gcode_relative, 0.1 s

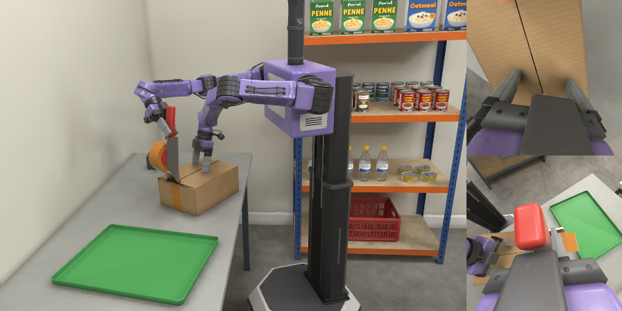R 546 -11 339, -37 64 -67, 75 63 19, 26. L 433 -124 143, 24 5 -97, 26 -97 1, 94. Base. Camera 633 1475 777, -20 -92 -35, -97 23 -4

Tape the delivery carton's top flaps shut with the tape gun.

T1 G91 G1 X-4.7 Y-3.9 Z-0.2 A0.0 B0.0 C0.0 S0.0
T2 G91 G1 X-0.3 Y0.4 Z0.8 A0.0 B0.0 C0.0 S94.0
